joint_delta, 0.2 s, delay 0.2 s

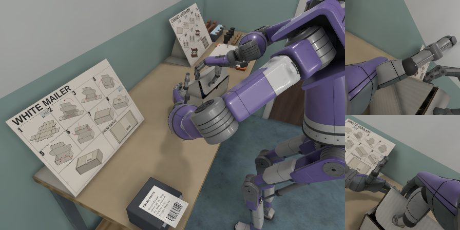R joints 80 24 -87 131 2 -85 83, 416 79 944, 30 25 -92, 89 27 36, 47, tips 16 15 124, 21 77 125, 4 76 125, -12 76 122. L joints 69 61 -88 92 23 35 118, 452 115 895, -15 -98 -13, -99 15 1, 81, tips 123 -20 41, 21 -115 120, 4 -117 124, -12 -116 118. Torso joints 444. Base. Camera 18 858 1455, 46 -62 -63, -81 -59 -1

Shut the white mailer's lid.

R500502502485505515497482t500509500i500496499m500498500r500496500 L500499500499500501501501t500499501i500500500m500500500r499500501 B500500500
